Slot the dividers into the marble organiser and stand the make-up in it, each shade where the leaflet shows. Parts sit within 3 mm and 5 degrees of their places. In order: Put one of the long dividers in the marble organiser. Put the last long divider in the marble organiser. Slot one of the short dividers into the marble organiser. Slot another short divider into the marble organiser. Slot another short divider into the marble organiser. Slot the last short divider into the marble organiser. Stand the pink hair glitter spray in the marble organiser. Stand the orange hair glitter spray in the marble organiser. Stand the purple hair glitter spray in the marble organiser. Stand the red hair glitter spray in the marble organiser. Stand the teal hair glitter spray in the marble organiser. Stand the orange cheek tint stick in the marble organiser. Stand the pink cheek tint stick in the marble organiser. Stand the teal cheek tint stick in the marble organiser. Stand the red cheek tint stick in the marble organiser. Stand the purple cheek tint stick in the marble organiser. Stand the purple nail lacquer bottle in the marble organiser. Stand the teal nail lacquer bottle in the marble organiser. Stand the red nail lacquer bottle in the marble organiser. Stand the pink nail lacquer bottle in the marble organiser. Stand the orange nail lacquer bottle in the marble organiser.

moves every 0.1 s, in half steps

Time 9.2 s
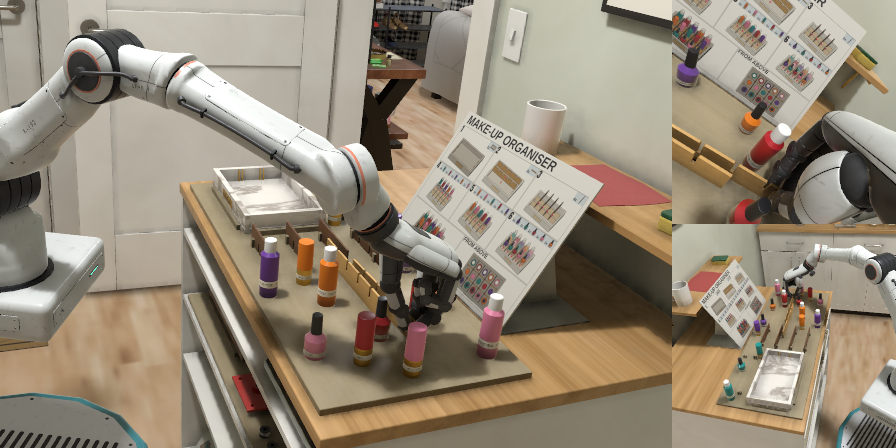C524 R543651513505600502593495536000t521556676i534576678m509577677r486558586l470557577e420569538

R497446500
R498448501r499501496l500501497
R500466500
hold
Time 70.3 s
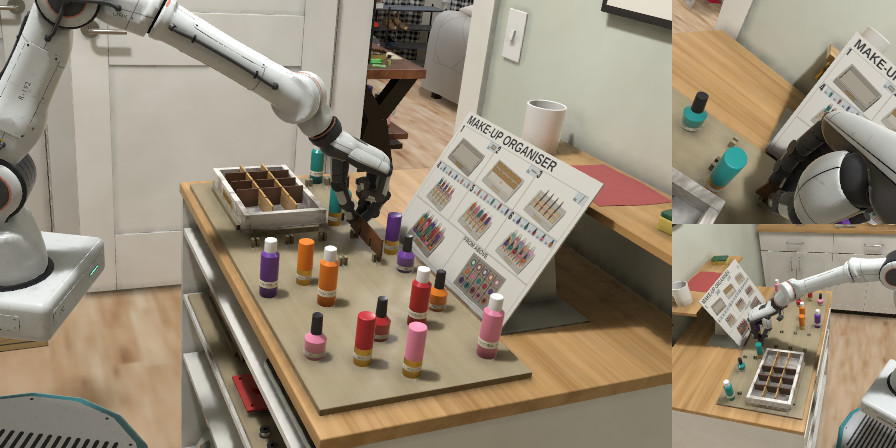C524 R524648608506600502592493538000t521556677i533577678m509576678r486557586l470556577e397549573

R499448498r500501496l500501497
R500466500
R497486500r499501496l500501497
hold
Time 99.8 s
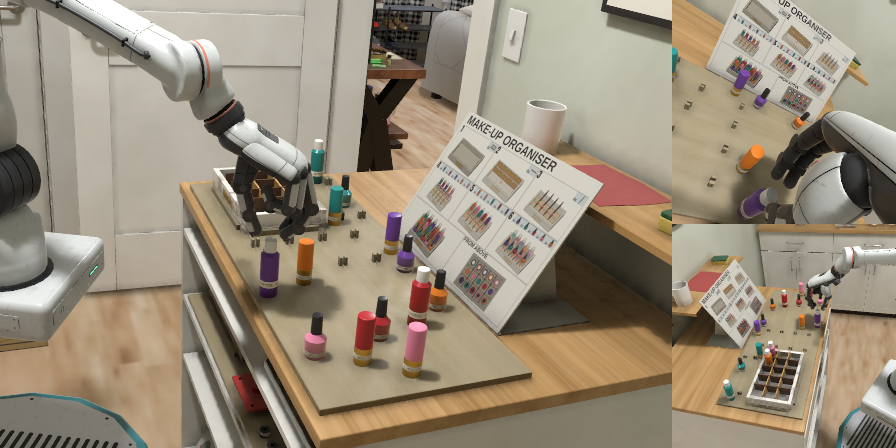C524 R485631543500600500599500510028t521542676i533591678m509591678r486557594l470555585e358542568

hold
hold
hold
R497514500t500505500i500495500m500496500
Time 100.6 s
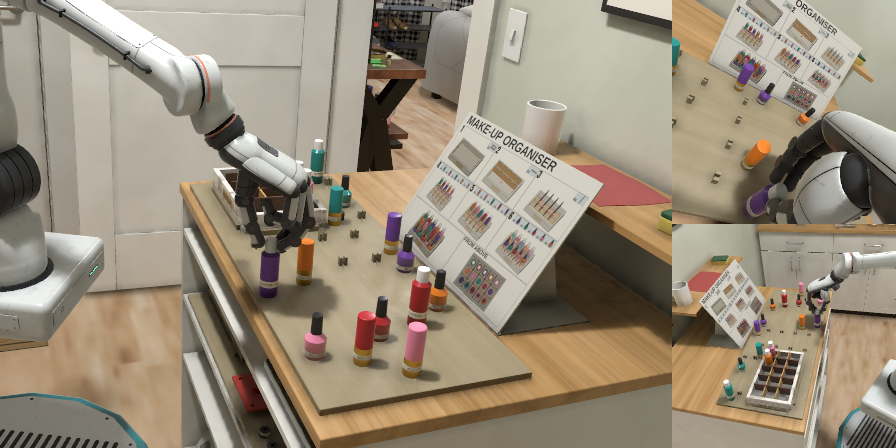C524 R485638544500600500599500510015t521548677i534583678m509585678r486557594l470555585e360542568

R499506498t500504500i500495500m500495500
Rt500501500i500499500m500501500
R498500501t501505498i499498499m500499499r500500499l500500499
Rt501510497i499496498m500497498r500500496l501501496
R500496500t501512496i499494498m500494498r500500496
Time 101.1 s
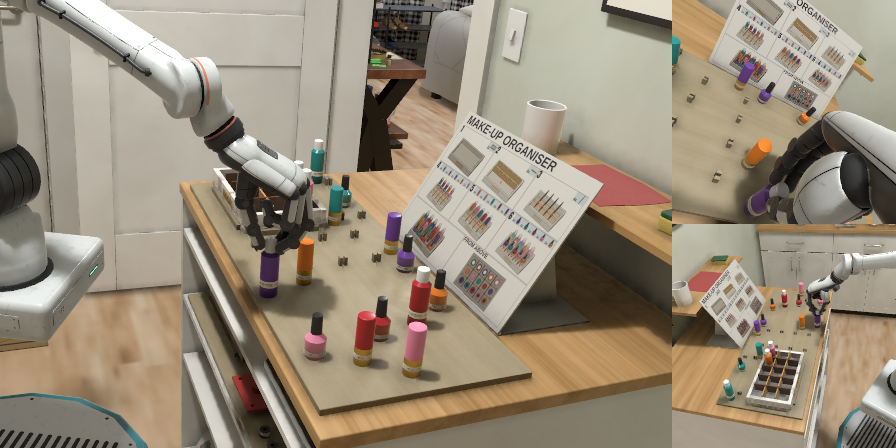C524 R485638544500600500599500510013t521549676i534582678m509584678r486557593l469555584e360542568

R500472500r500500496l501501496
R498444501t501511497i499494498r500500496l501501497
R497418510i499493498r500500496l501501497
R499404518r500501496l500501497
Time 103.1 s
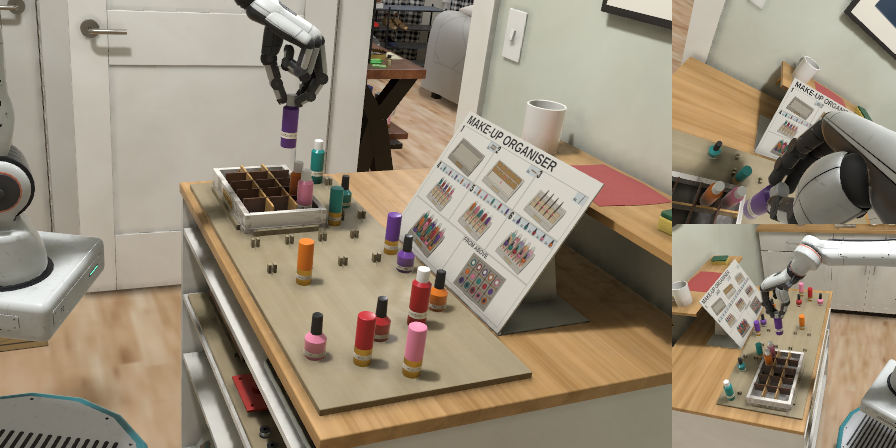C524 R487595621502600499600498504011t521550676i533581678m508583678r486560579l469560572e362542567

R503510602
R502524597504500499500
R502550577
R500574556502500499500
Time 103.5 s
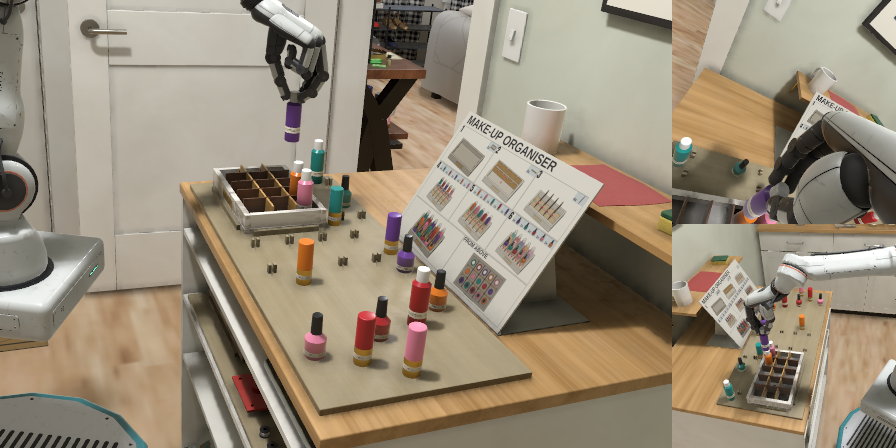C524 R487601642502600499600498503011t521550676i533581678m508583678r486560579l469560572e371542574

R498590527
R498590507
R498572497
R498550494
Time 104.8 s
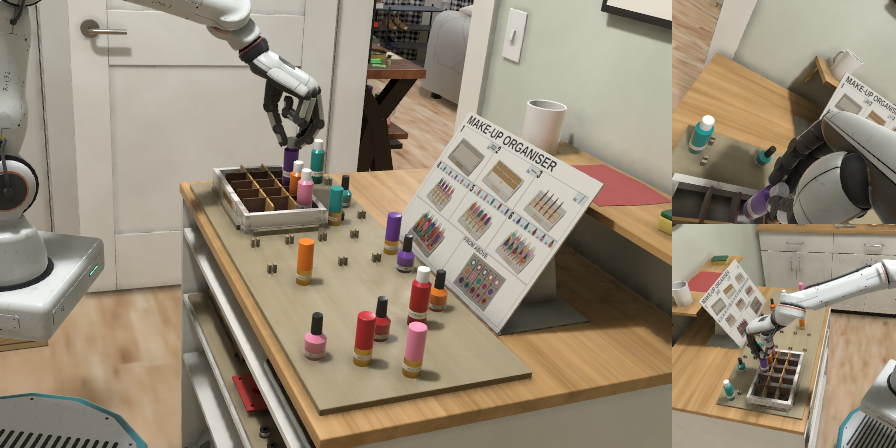C524 R487625646503600500600497503011t521550676i533581678m508583678r486560579l469560572e374543576

R498536497
R499528498
R499518498
R499514498
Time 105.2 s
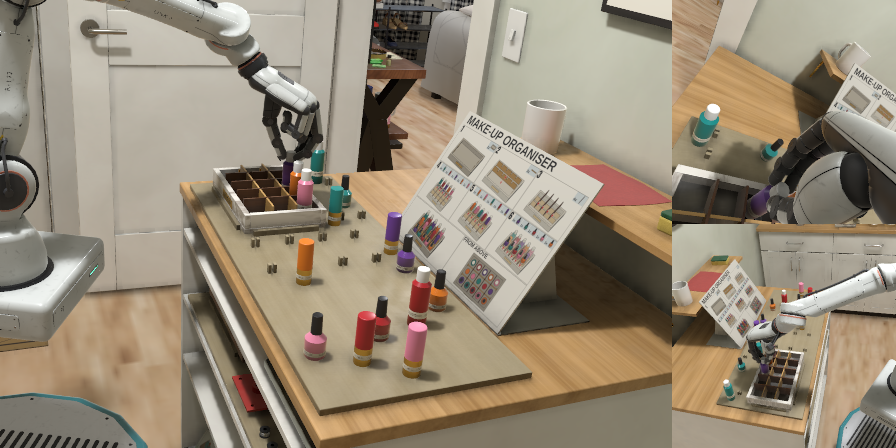C524 R487634646503600500600497503011t521550676i533581678m508583678r486560579l469560572e375543577

hold
hold
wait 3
R498498497
hold
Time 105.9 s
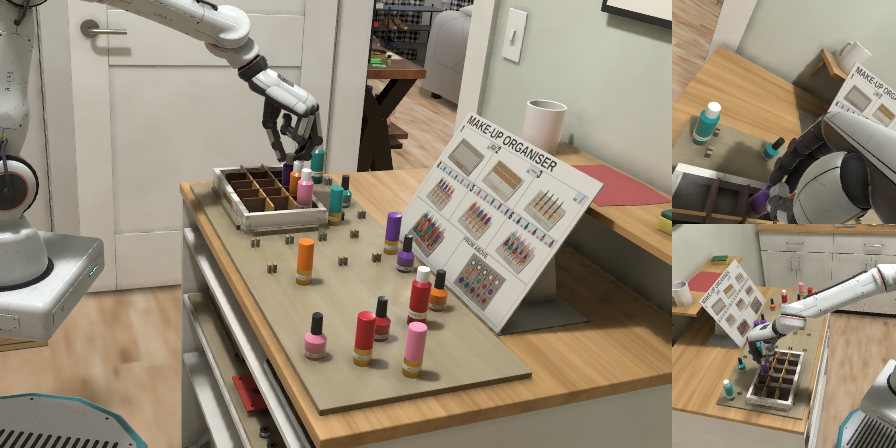C524 R487634646503600500600497503011t521550676i533581678m508583678r486560579l469560572e375543577

R499498496
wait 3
R499500498t500505499i499497499m500497499
Rt500501500i500499500m500499500
Rt500499500i500501500m500501500
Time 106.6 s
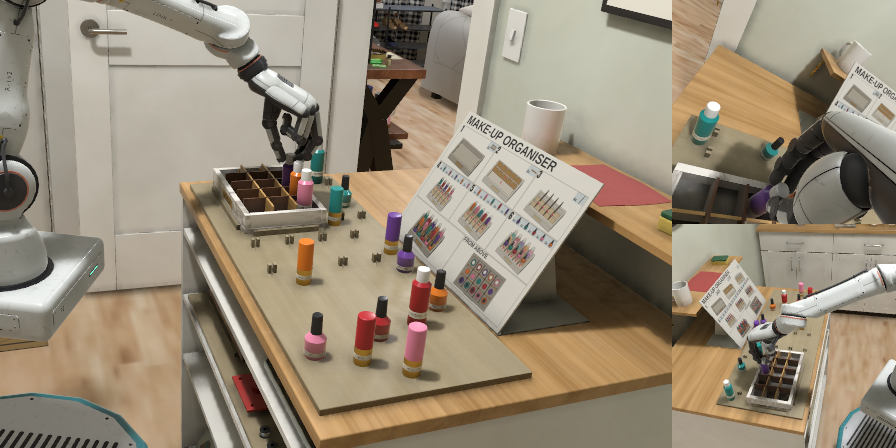C524 R487634646503600500600497503013t521549677i534582678m509584678r486560579l469560572e375543577

Rt500499500i500502500m500502500
Rt500498500i500503500m500503500
R499494498t500498500i500503500m500503500
R499468496t500494500i500508500m500506500r500500504l501498504
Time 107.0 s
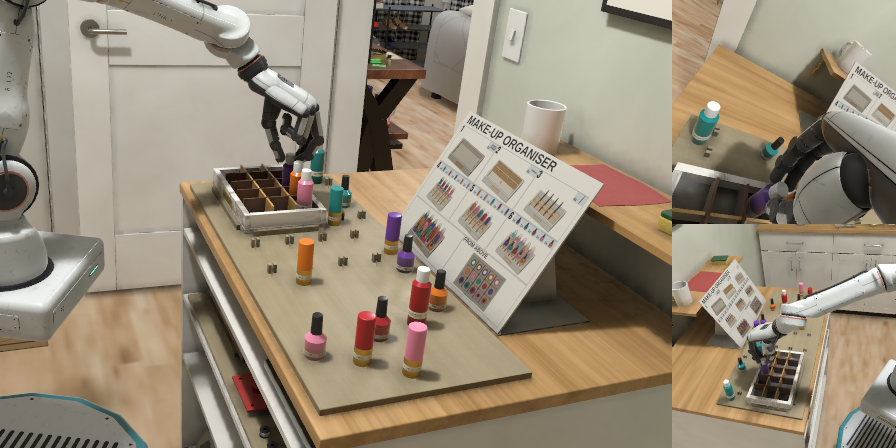C524 R487634646503600500600497503019t521546677i534586678m509587678r486560580l469560572e375543577

R506444488i500506500m500504500r500498505l500498504
R520444457r500498510l501497508
R535462425t501499500l500499505
R546482406501498502500r500499506l500500504
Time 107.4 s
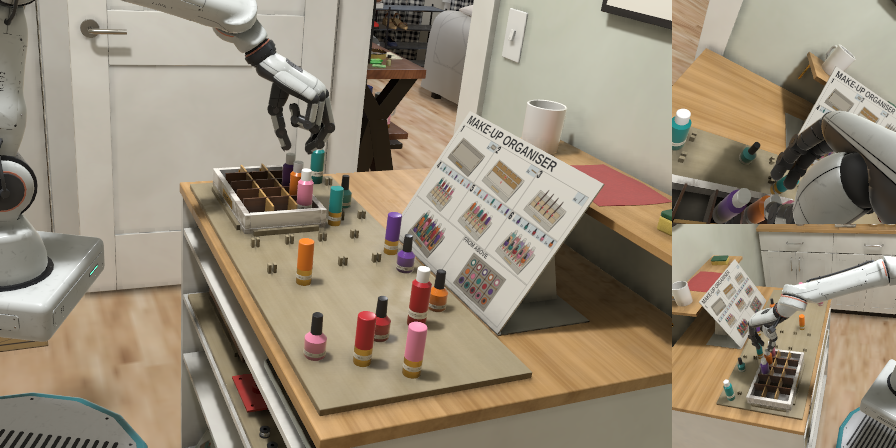C524 R493624635503600500600497504028t521542677i534591678m509591678r486558590l469556580e372543574

R549492401r500500503l500500502
R548496399r500500503l501500502
R547496397499500498500l501500502
R548498399499498498500l501500502
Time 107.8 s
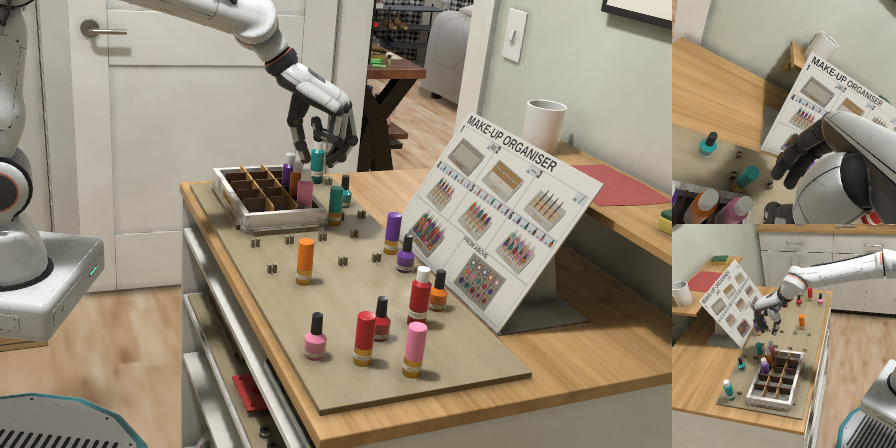C524 R504624613502600501600498505028t521542677i534591678m509591678r486557593l470556583e374543571

R550498398l500499502
R548498399l500499501
R547500400497500500500
R547498397497498500500
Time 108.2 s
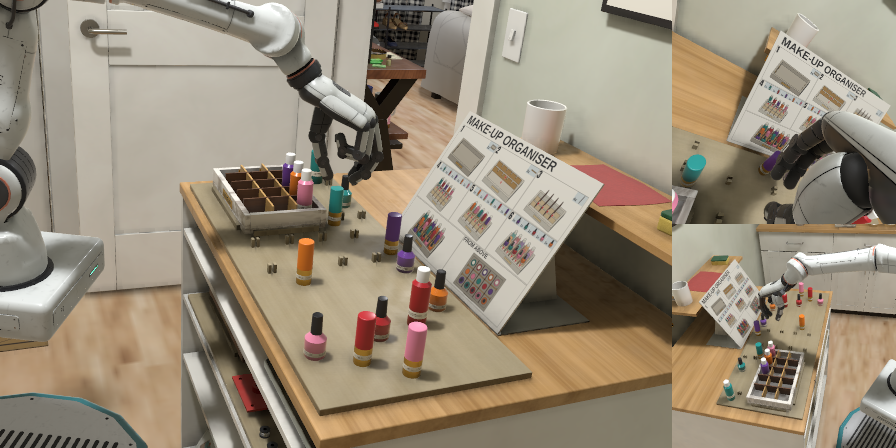C524 R515624591501600500600499507028t521542677i534591678m509591678r486557594l469556584e379544570

R547498397
R545498402500500500500
R547500400
R548500402499498498500
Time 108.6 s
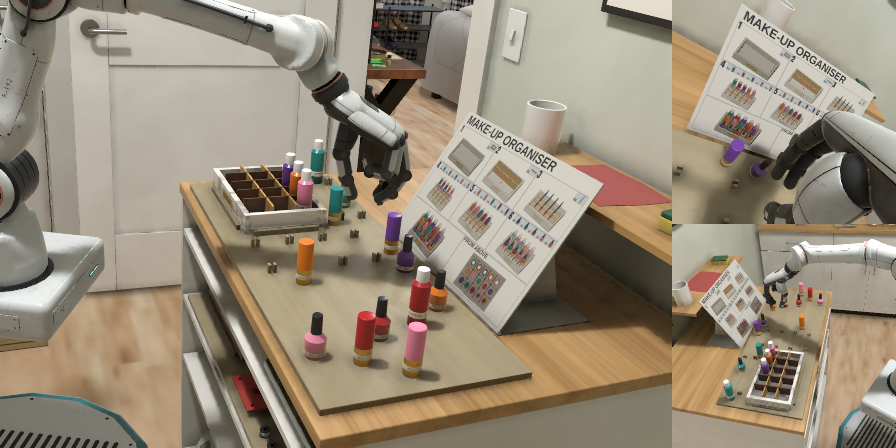C524 R526624570500600501600500508028t521542677i534591678m509591678r486557594l469556584e389546566

R547498400
R545498402
R547498400499500498500
R548498402
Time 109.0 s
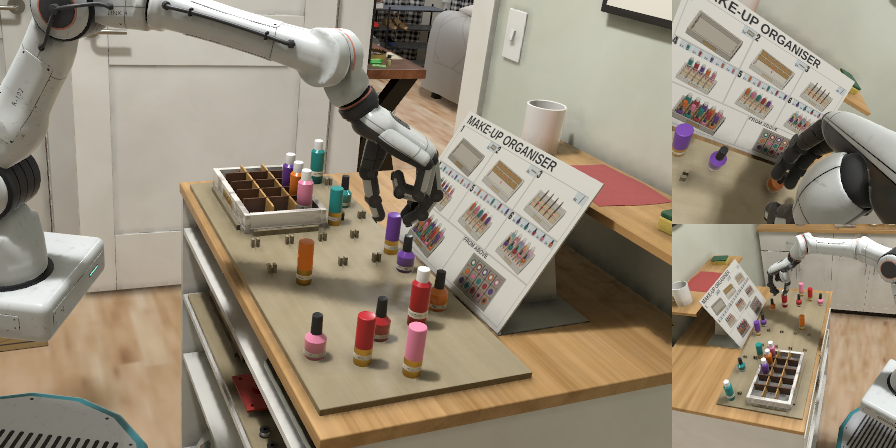C524 R537624548500600500600500509028t521542677i534591678m509591678r486557594l469556584e402551560

R546500403499498498500
R544510407
R537522418
R525534445
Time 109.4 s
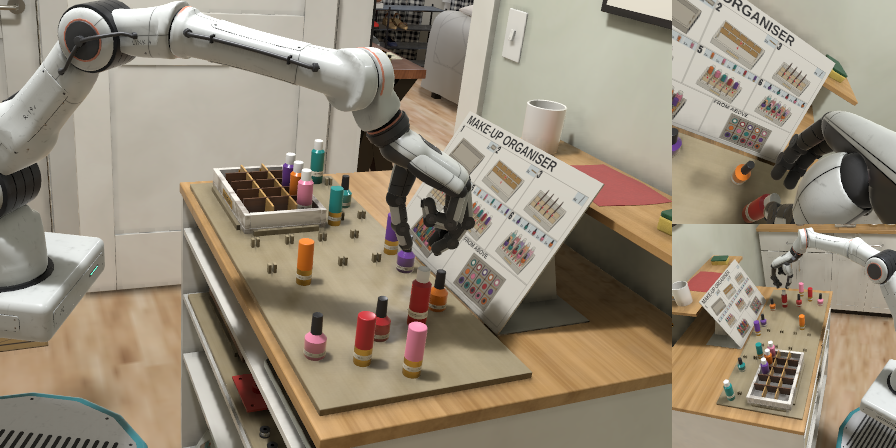C524 R547627529500600500599500510028t521542677i534591678m509591678r486557594l469556584e414561551

R512536473499500498500
R504522492
hold
hold
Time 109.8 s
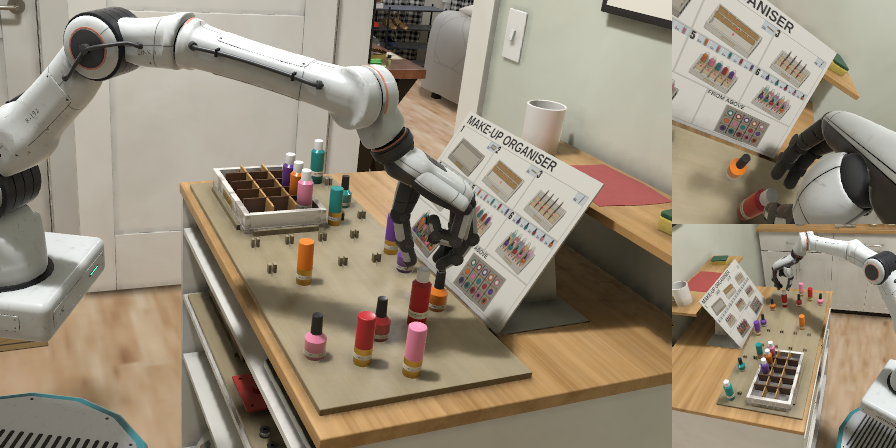C524 R548631527500600500599500511028t521542677i534591678m509591678r486557594l469556584e417563549

hold
hold
hold
R497498502
hold
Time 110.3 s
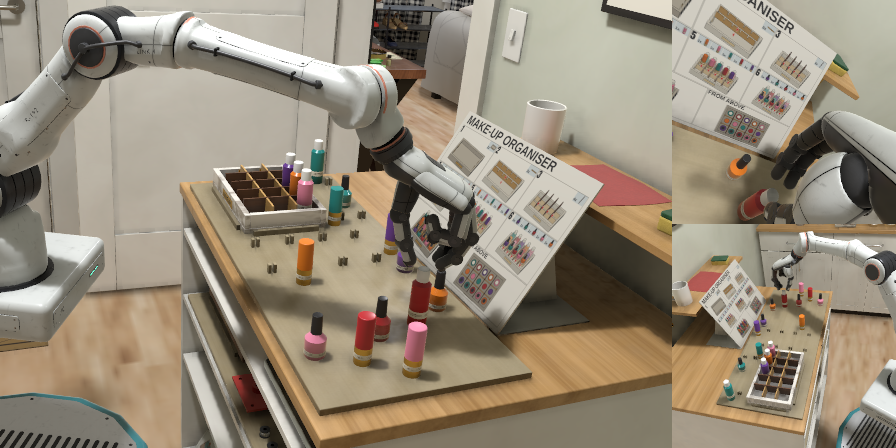C524 R548632527500600500599500511028t521542677i534591678m509591678r486557594l469556584e417563549

hold
hold
R498512501t500503500i500496500m500497500
R498526501t500505500i500494500m500495500
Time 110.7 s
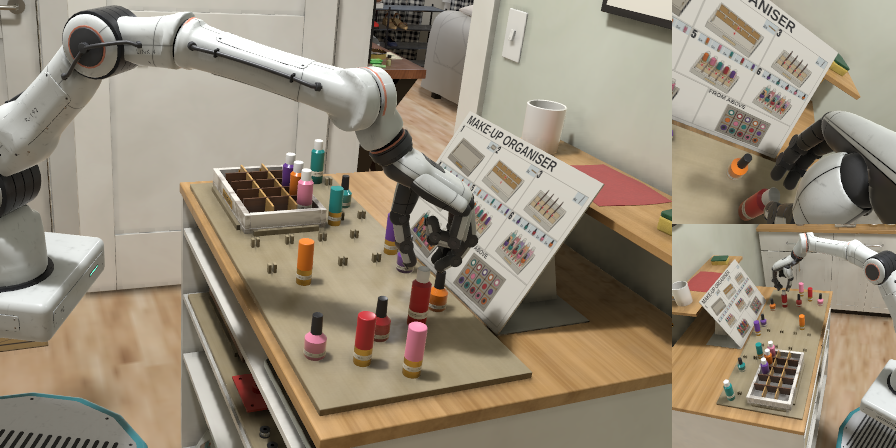C524 R548632527500600500599500511026t522543677i534590678m509590678r486557594l469556584e417563549

R497528500t500505500i500494500
R497520500t500505500i500494500m500495500
R497510500t500504500i500494500m500495500
Rt500504500i500493500m500495500
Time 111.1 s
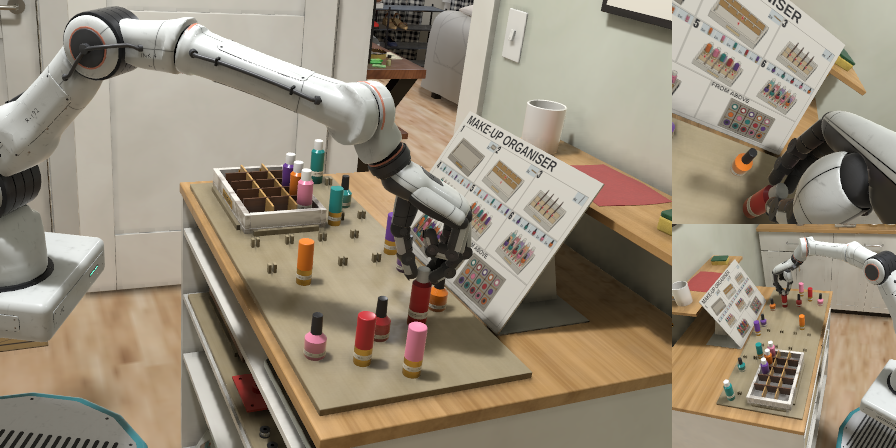C524 R548638527500600500599500511013t522548677i534582679m509583678r486557594l469556584e417563549

R497500500t500501499i500498499m500500499
Rt500507498i499497498m500499499r500500499l501500499
Rt501512497i499496498m500497498r500500496l501501496
R498494501t501509498
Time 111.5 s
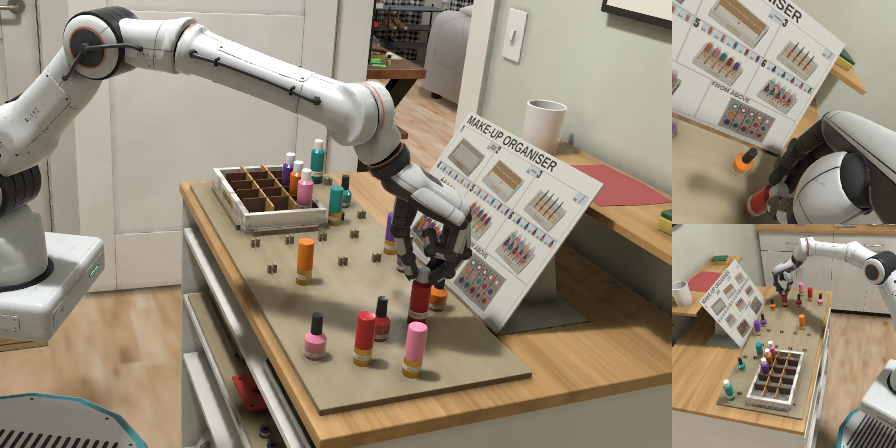C524 R548638527500600500599500511011t522550676i534581678m509583678r486557591l470556582e417563549

R498470501r500500496l501501496
R498442504i498494498m500496498r500500496l501501497
R493414513500502500500t501509497m500495498r500500496l501501497
R486404524r500501496l500501497
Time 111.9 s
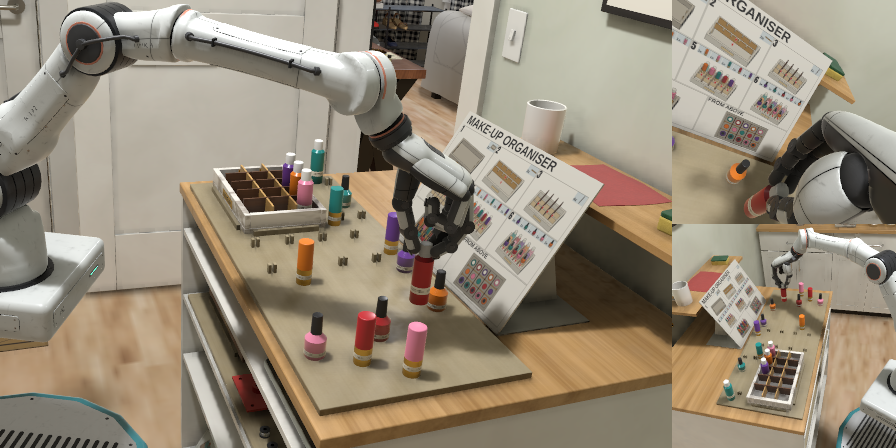C524 R547627528500600500600500510011t522550676i534581678m509583677r486557587l470557578e415562550

R478402540t501510497i499493498r500501496l500501497
R472410555500500500500t501511497m500495498r499501496l500501497
R464422571t501512497r499501496l500501497
R460436579
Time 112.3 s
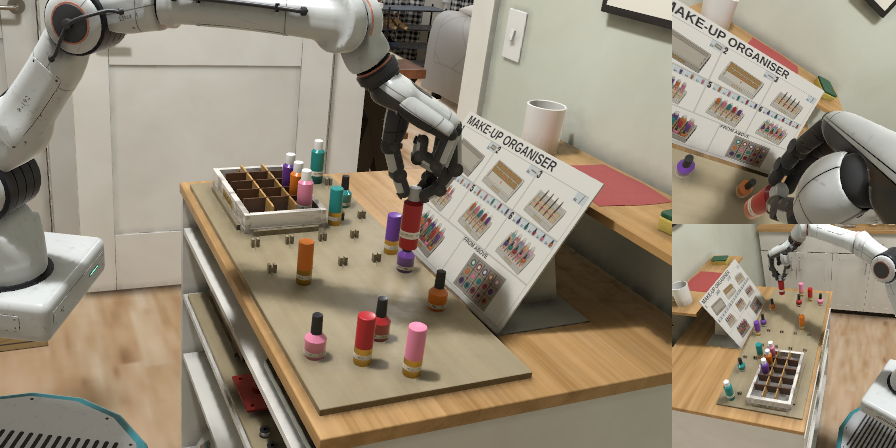C524 R540606542501600500600499509010t522550676i534581678m509583677r486559581l469559573e408556555

R456448587501502502500r500502498
R455456591
R454466594
R453472595500500500500
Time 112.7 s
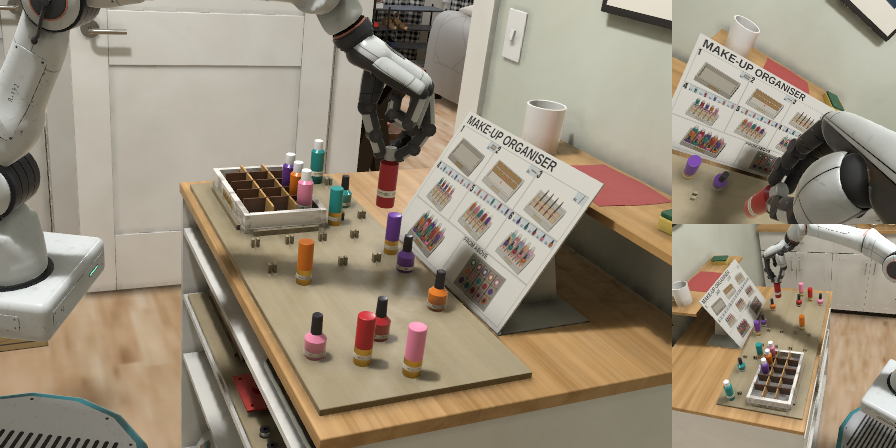C524 R532598559501600500600499508010t522550677i534581678m509583678r486560580l469559573e397549563

R453480595
R451482597
R451488597501502502500
R451490597
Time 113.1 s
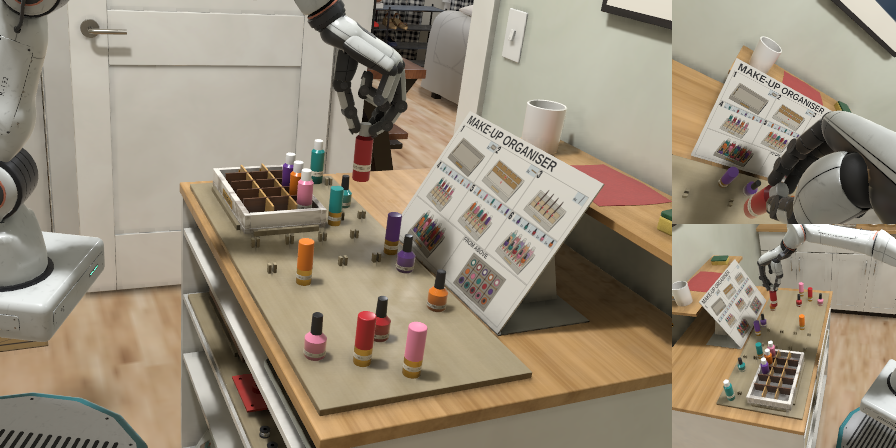C524 R520595583502600500600498506010t522550677i534581678m509583678r486560580l469559573e385545568

R451494597
R449496598500500500500
R449498598
R449498598501502502500
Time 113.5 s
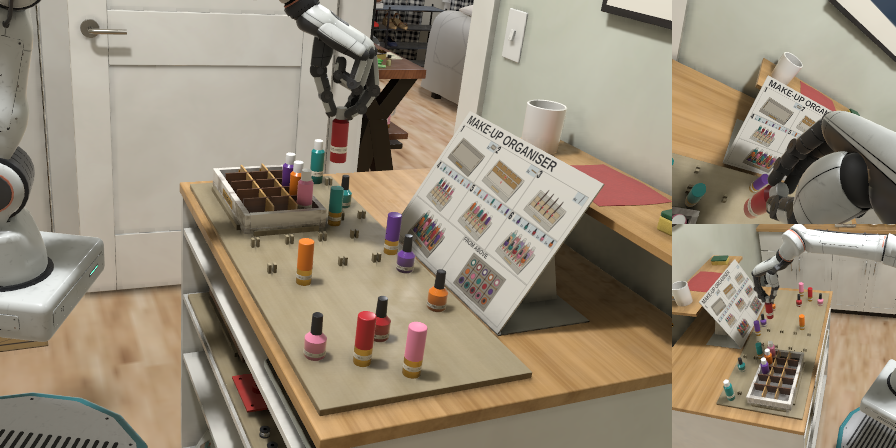C524 R511594602502600499600498506010t522550677i534581678m509583678r486560580l469559573e377543570

R449498598
R451498597
R451498594
R453498595503500500500
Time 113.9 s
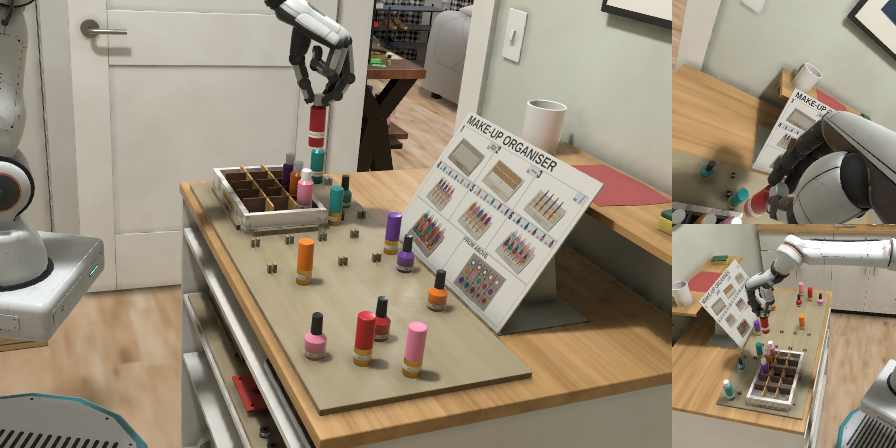C524 R499594626502600499600498504010t522550677i534581678m509583678r486560580l469559573e373543572

R453498595
R451500597500500500500
R451506594
R455520588501500502500
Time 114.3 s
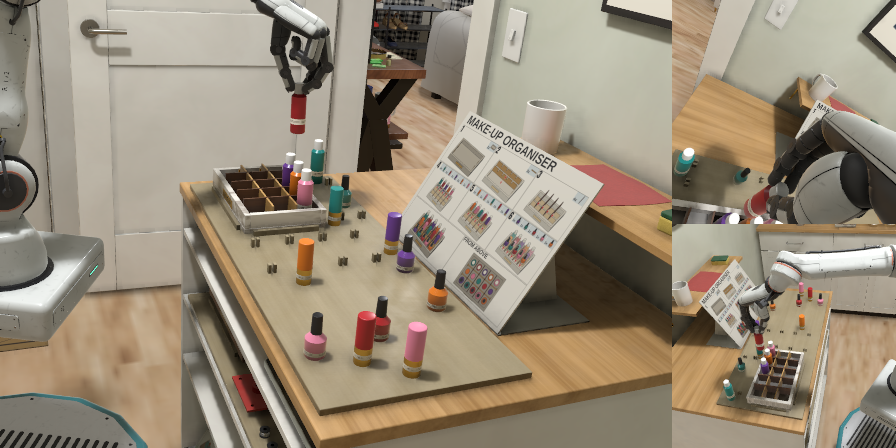C524 R488596647503600499600497504010t522550677i534581678m509583678r486560580l469559573e373543576

R461548574
R469574555501502502500
R484590528
R493590508503500500500
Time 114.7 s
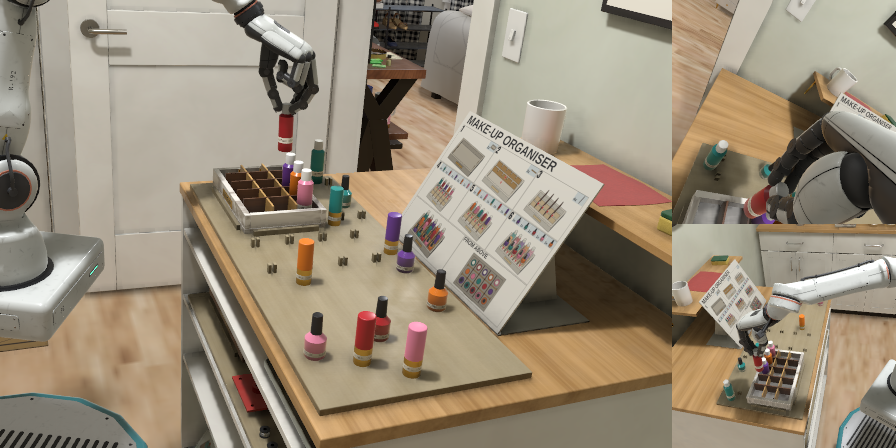C524 R483613658502600499600498502010t522550676i534581678m509583678r486560580l469559573e375544579

R497574500
R498550497
R498526497
hold
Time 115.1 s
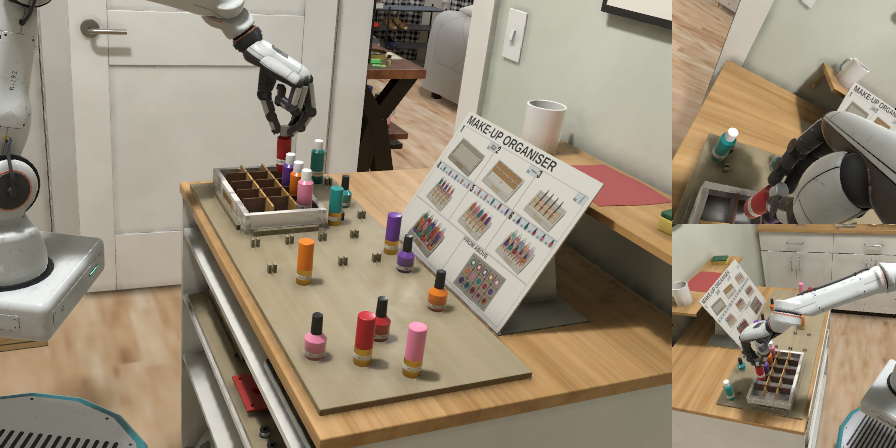C524 R483622658502600500600498503010t522550677i534581678m509583678r486560580l469559573e375544580

hold
hold
Rt502511496i498493497r499501499
hold
R499498496
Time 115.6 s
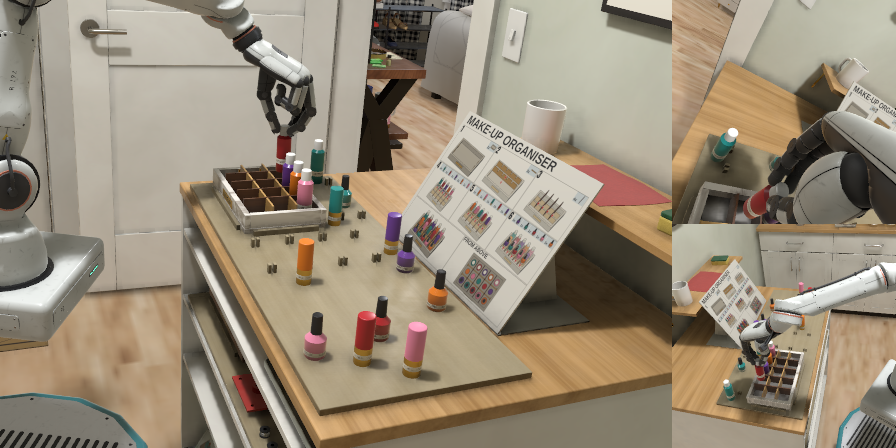C524 R483622658502600500600498503010t522550676i534581678m509583677r485561580l469559573e375544580

R501498494
hold
hold
hold
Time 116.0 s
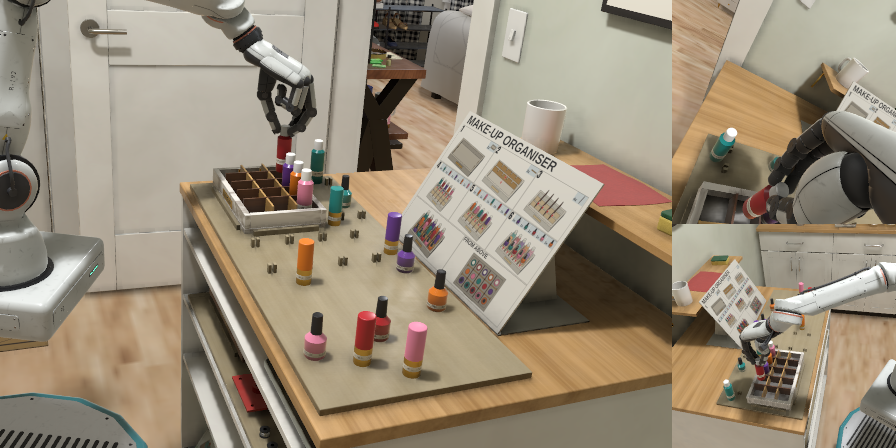C524 R483622657502600500600498503010t522550676i534581678m509583677r485561580l469559573e375544579

R497508500
R497518500498500501500
R497532500
R497538500
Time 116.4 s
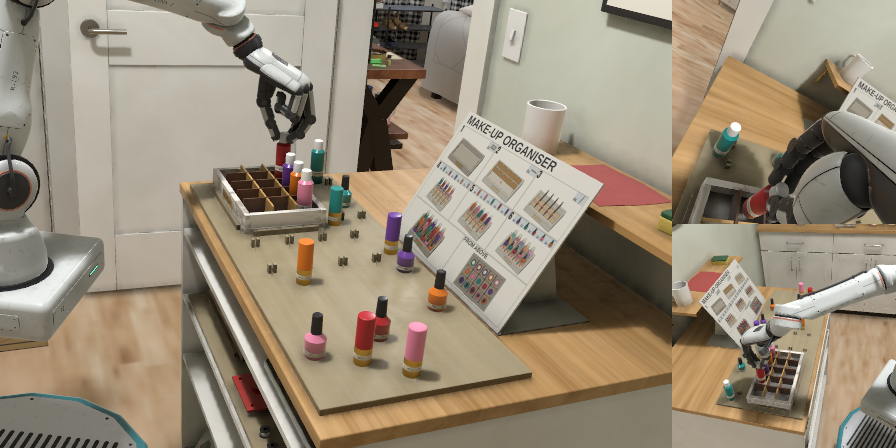C524 R483628657502600499600498503010t522550676i534581678m509583677r485561580l469559573e376544580

R499536498
R499528498
R499520498
R499510498
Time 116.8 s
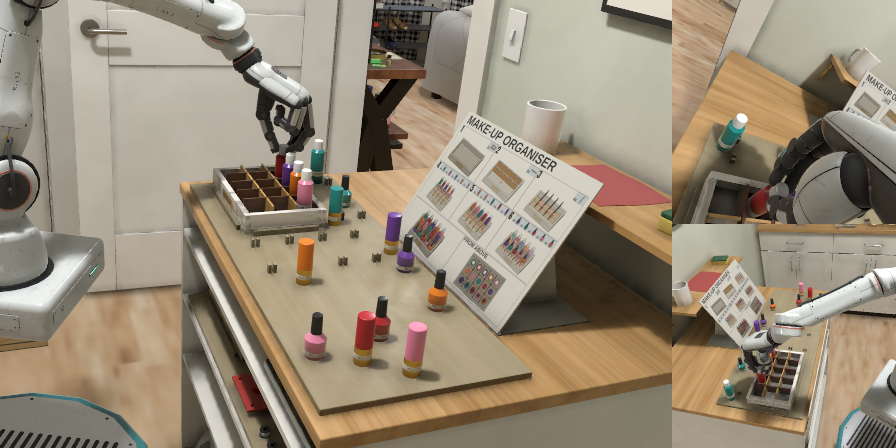C524 R483634658502600499600498503010t522550676i534581678m509583677r485561580l469559573e377544582

R499504498
hold
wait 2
R498500497t501506499i499496499m500497499
Rt501500500i500499500m500499500
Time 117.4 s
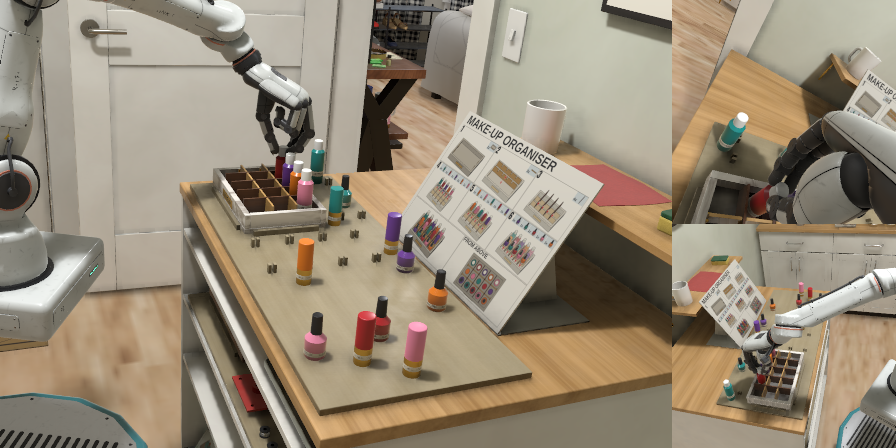C524 R483634658502600499600498503011t522550676i534581678m509583677r485561580l469559573e377544582

Rt500499500i500501500m500501500
Rt500499500i500502500m500502500
R499498498t500498500i500503500m500503500
R499492498t500498500i500503500m500503500
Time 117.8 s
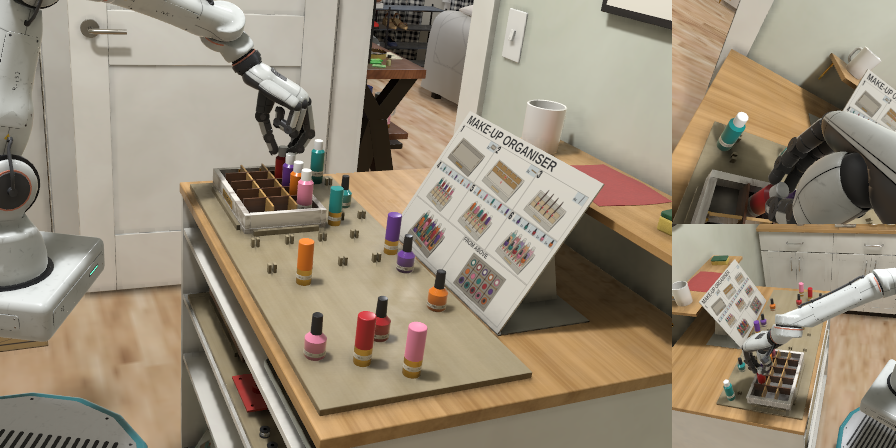C524 R482634658502600499600498503015t522548676i534583678m509585678r485561580l469559573e377544582

R500472500t499494500i500508500m500506500r500500504l501498503
R504454505t499496500r500498505l501497505
R523460530500498500500t499497500r500497509l501498507
R544480560500496500500t500499500r500498507l500499505
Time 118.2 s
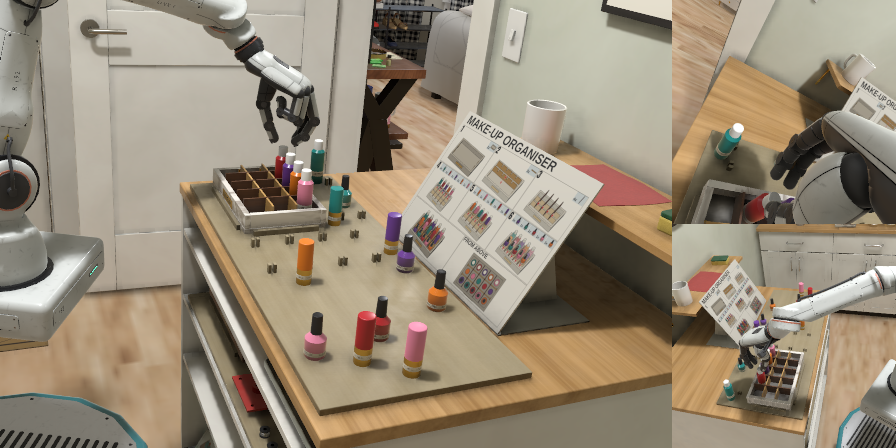C524 R485627660502600500600498503027t521543676i534591678m509591678r486558586l470556578e378545583

R557496577500494503500r500501505
R560498580501492502500r500500503l500500502
R557502573503494500500r500500503l501500502
R548506564503494500500l501500502
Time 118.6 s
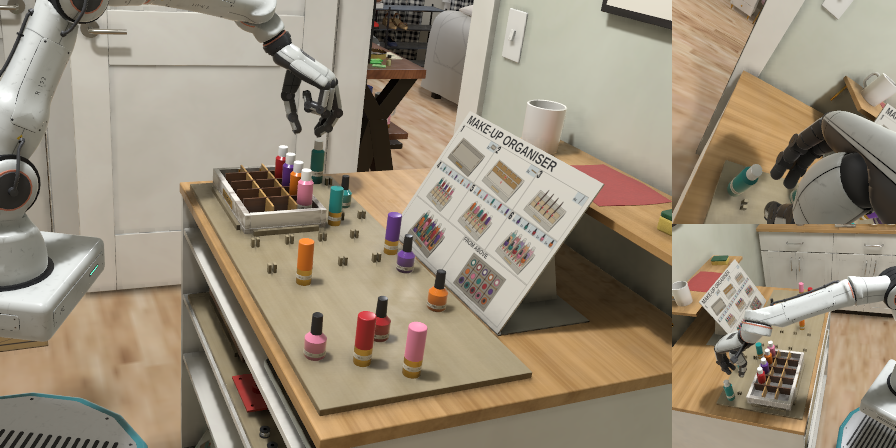C524 R495627676500600499600500508028t521542676i534591678m509591678r486558591l469556582e392553597

R534516544r500499502l501500502
R520524525503498498500
R507516509l500499501
hold
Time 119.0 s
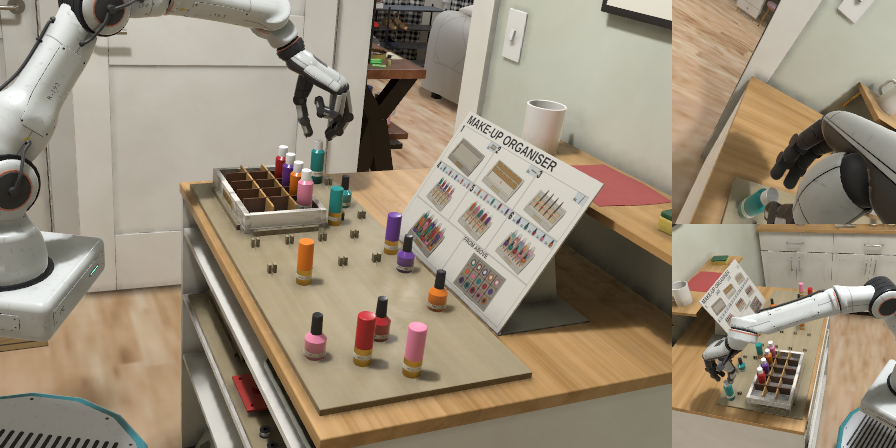C524 R502631685499600499599501510028t521542676i534591678m509591678r486557594l470556584e398558603

hold
R499512498t500502500i499496499m500498500
R499526498t500504500i499494499m500495500
R499528498t500504500i500495500
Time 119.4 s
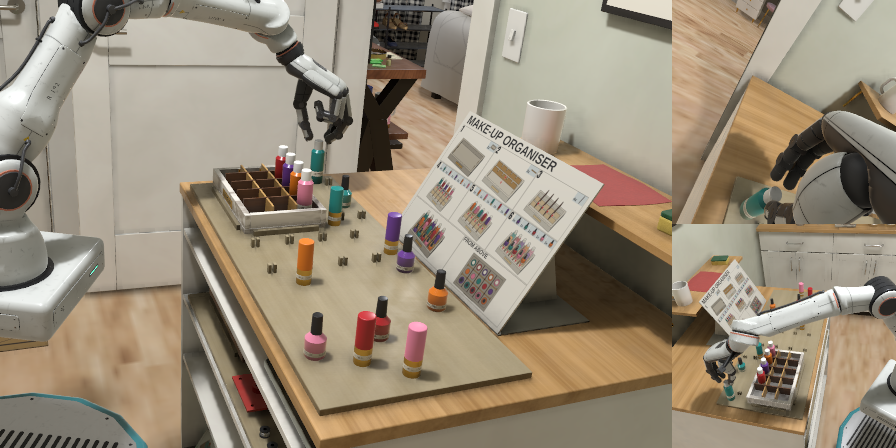C524 R502633685500600500599500510025t522543676i534589678m509590678r486557594l469555584e398558603

R498520497t500504500i500496500m500495500
R498512497t500504500i500496500m500495500
Rt500504500i500495500m500495500
R499498498t500499500i500496500m500495500
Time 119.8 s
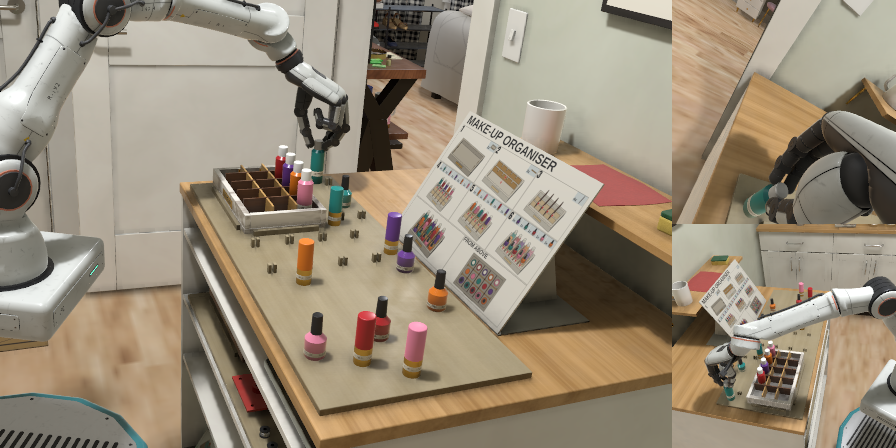C524 R502638685500600500599500510014t522548677i534583678m509583678r486557594l469555584e398558603

Rt500502499i500500499m500499499
Rt500508498i499499499m500498498r500501498l501501498
R498496497t501514497i499497499m500497498r500500496l501501496
R498474497t501513497i499495499m500495498r500500496
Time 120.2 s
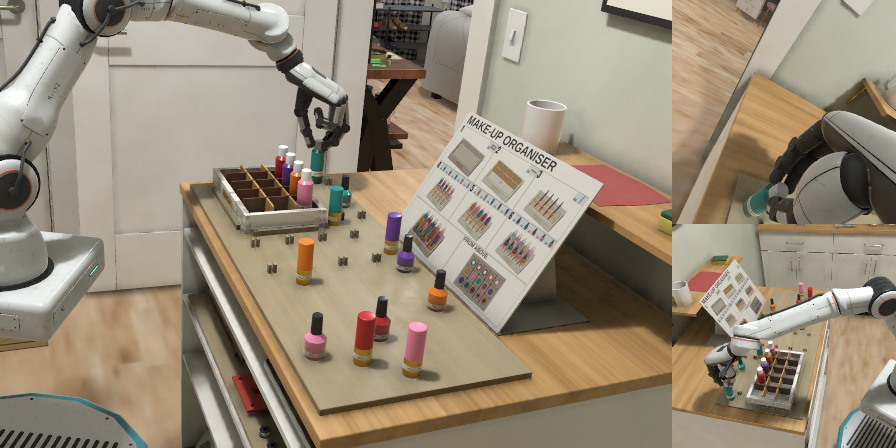C524 R502638685500600500599500510012t522550676i534583678m509583678r486557592l470556582e398558603

R494448495i499494498m499493498r500500496l501501496
R479426486500504497500i499493498r500500496l501501497
R460426475r500501496l501501497
R440444463499506498500m500494497r500501496l500501497
